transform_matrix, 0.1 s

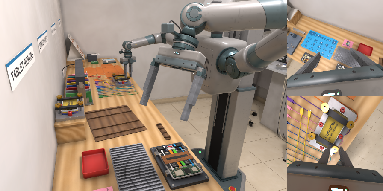R 400 -663 816, 0 0 -100, -93 -38 0, 36. L 576 538 1104, 41 25 -88, 52 -85 0, 128. Base. Camera 783 1025 1361, -27 -88 -39, -96 29 1
right matrix: 0.375 -0.927 -0.001 0.400 -0.927 -0.375 -0.002 -0.663 0.001 0.002 -1.000 0.816; gripper: 0.036
left matrix: 0.750 0.521 0.407 0.576 0.457 -0.853 0.252 0.538 0.479 -0.003 -0.878 1.104; gripper: 0.128
base: 0.000 0.000 0.000

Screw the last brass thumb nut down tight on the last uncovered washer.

right matrix: 0.825 -0.566 0.000 0.401 -0.566 -0.825 -0.002 -0.663 0.001 0.002 -1.000 0.816
